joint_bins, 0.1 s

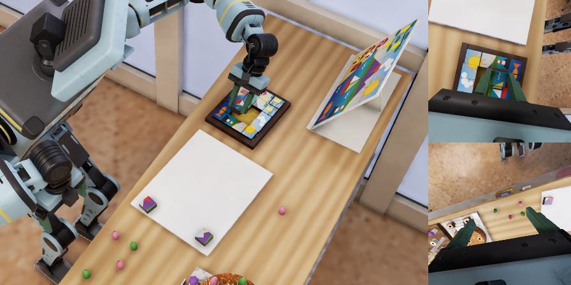R joints 152 58 -91 127 -59 101 -109, 357 -244 224, 0 0 -100, 0 100 0, 110. L joints 132 78 -104 102 -63 79 -70, 457 382 69, -2 -44 -90, -100 3 1, 35. Torso joints 380. Base. Camera 1023 -700 1579, -29 50 -81, 82 57 5

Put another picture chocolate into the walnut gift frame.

128 128 128 128 128 128 128 255 130 126 128 133 117 131 137 72 128 128 128 128
